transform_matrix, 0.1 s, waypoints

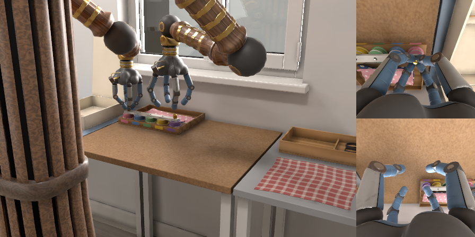R 508 -94 178, 0 0 -100, 71 71 0, 80, tips 0 -50 179, 50 0 179, 0 50 179, -49 0 179. L 646 218 85, 0 0 -100, -71 70 0, 11, tips 0 15 178, 14 0 177, 0 -16 178, -16 0 178. Base. Camera -700 -824 560, 82 48 -30, 50 -87 0
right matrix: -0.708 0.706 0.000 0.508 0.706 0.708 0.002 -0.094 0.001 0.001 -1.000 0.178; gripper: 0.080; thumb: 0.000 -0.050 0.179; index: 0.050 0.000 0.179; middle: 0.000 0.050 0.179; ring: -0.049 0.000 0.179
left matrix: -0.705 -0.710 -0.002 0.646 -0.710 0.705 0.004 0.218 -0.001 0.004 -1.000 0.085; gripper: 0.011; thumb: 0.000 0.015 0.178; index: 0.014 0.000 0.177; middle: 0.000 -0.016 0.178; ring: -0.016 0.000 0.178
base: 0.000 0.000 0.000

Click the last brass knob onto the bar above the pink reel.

right matrix: -0.708 0.706 0.001 0.508 0.706 0.708 0.002 -0.094 0.001 0.002 -1.000 0.178; index: 0.050 0.000 0.178
left matrix: -0.711 -0.703 0.007 0.647 -0.703 0.711 -0.002 0.217 -0.004 -0.007 -1.000 0.082; gripper: 0.000; thumb: -0.001 0.007 0.174; index: 0.001 0.000 0.169; middle: -0.001 -0.004 0.172; ring: -0.003 -0.001 0.171
